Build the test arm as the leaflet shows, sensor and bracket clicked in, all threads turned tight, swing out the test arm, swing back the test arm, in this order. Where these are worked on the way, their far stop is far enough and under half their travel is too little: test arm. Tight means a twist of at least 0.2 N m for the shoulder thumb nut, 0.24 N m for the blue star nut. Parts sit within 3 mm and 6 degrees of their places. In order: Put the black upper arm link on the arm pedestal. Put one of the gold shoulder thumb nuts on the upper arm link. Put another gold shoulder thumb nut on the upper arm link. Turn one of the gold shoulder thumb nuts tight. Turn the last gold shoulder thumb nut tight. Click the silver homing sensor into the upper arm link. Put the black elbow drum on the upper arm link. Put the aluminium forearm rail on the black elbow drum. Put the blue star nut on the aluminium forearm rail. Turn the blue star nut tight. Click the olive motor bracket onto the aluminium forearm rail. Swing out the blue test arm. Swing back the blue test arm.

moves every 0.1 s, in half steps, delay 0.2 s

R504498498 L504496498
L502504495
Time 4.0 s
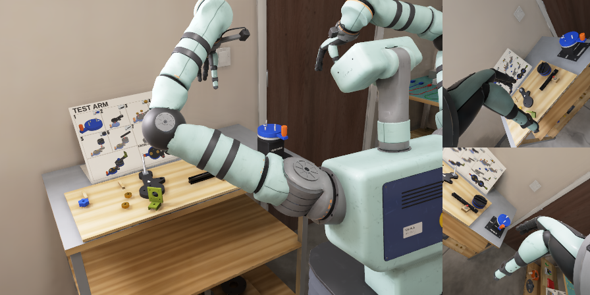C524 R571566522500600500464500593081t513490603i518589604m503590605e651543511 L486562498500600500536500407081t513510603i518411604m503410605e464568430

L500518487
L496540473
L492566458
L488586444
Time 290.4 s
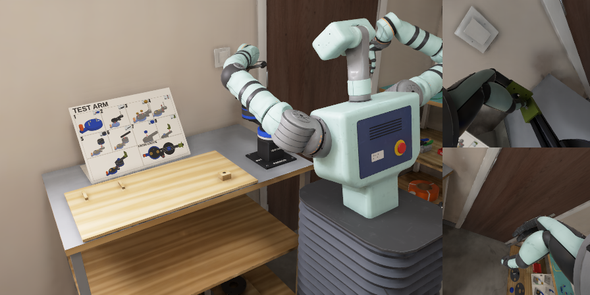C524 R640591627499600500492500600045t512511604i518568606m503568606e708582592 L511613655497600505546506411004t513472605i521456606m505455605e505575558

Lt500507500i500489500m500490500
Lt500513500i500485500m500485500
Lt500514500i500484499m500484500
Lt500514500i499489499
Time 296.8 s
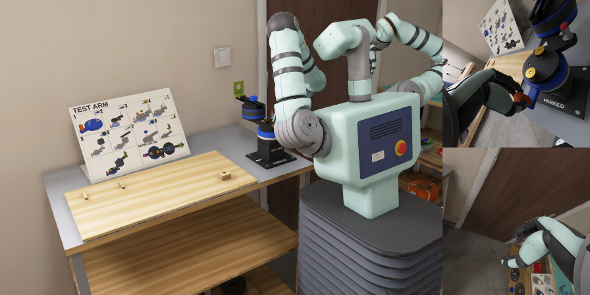C524 R641591627499600500492500600045t512511604i518568606m503568605e707582592 L549631581500600500600500491014t514474604i520448604m505447604e539535537

L470498487500534500500t500480493i498508498m500506498
L464498488500540500500t500483494i499506498m500505498
L460498490500546500500t499486496i499504499m500503499
L457498493501550502500t499489497i500503499m500501499
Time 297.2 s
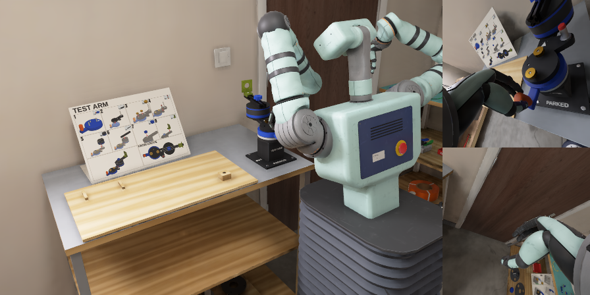C524 R641591627499600500492500600045t512511604i518568606m503568605e707582592 L543631579500600500592500462015t514475604i520448605m505448604e529535533

L457498498500552500500t499491498i500502500e391534473
L455498503500556500500t498492498i500501500m500499500e371554469
L453500508501558502500t498491497e378560459
L453500513501556502500m500501500e399558452
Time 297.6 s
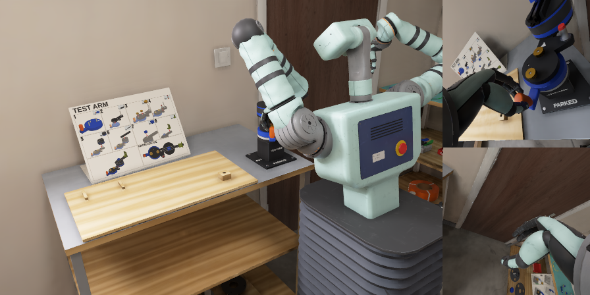C524 R641591627499600500492500600045t512511604i518568606m503568605e707582592 L535631580500600500569500428017t514477605i520448605m505447604e506541527

L456498515500556500500t499488496
L461498520500554500500t499483495i499504499m500504499
L464498523503552501500t499481494i499505498m500505498
L469498523503548501500t499480494i499506498m500505498
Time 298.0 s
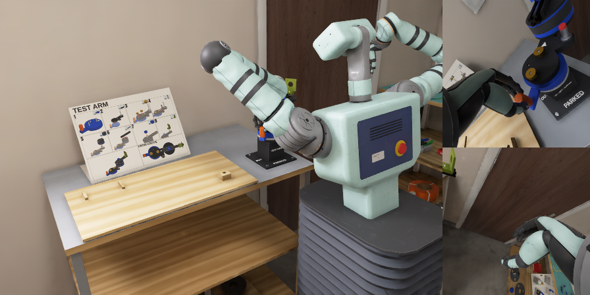C524 R641591627499600500492500600045t512511604i518568606m503568606e708582592 L527631584500600499534499406015t514476604i520448605m505448604e487554516

L473498523502542499500t499482494i499505498
L478498523502538499500
L482498519500532500500t499484495i500504499
L488498517500524500500t499485496i500503499m499504499
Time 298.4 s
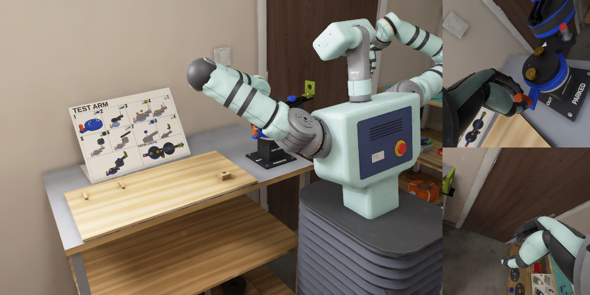C524 R640591627499600500492500600045t512511604i518568606m503568606e708582592 L523631588500600500507500400015t513476604i519449605m506448604e480562510

L490498511502516499500t499486496
L494498505t499487496i499502499m500503499
L496498502501502502500t498488497i500501500m500502500
Lt498489497m500501500
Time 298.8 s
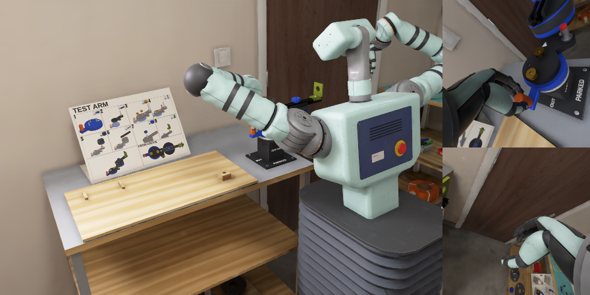C524 R640591627499600500492500600045t512511604i518568606m503568606e708582592 L521631590500600500494500400015t514476604i520448605m505449604e479564509

hold
L497498499500496500500t497491498i500501500
L501498493500486500500t497492498i499500500m500500499
L507498486500478500500t497493498
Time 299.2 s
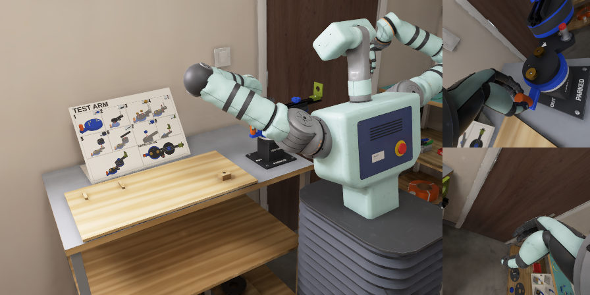C524 R640591627499600500492500600045t512511604i518568606m503568606e707582592 L521631590500600500495500400016t514476604i520448605m505448605e479564509

L511498480500470500500t499496499
L517498475500464500500t501496499m500505498e520472515
L525498469500456500500t502494498i499506498m500509497
L531498466500450500500t503489496i499509497m500512495
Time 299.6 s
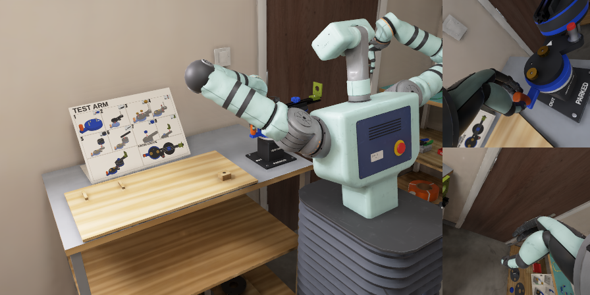C524 R640591627500600500492500600045t512511604i518568606m503568605e708582592 L523631587500600500517500401016t511473604i520445606m505443605e481560511

L536498468500446500500t503486496i499511497m500514495
L540498473500442500500t502484494i499512496m500515494
L544498476498440501500t502482493i498512496m499516494
L548498480498438501500t502484494i498510496m499512495
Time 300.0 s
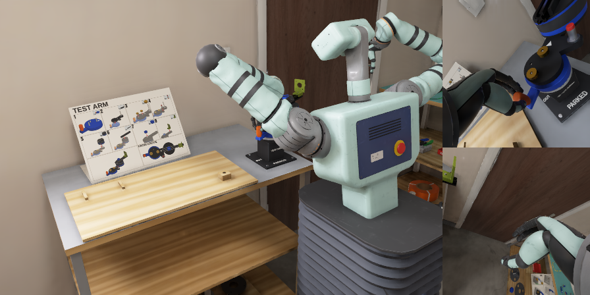C524 R640591627500600500492500600045t512511604i518568606m503568606e708582592 L531631581500600501559500419014t512471603i521447605m505444605e493549520

L551498486500438500500t502487495i498509497m500511496
L549498491500440500500t502489496
L547498496500440500500t502490497i498508498
L545498502499444498500
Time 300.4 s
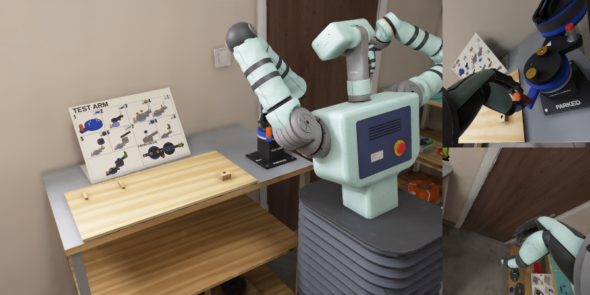C524 R640591627500600500492500600045t512511604i518568606m503568606e708582592 L539631579499600500586501449014t512471603i521446605m505443605e516538532

L542498505499448498500m500511496
L536498508499454498500t501491497m500510497e582496522
L533498509500460500500i499508498e579498514
L528498509502466499500t501492498i499507498e565502512
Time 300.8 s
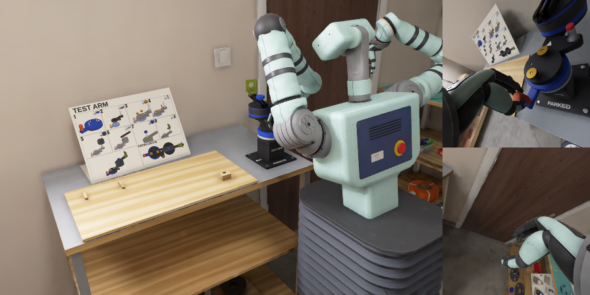C524 R640591627500600500492500600045t512511604i518568606m503568606e708582592 L547631580500600500599500486014t512471603i520446605m505443605e536536537

L521498508501472497500t501493498m500510496e548504509
L513500505t501494498i498507498m500509496e529504506
L504500498500500500500t501495498i499506498m500509497e507502501
L500498496500506500500
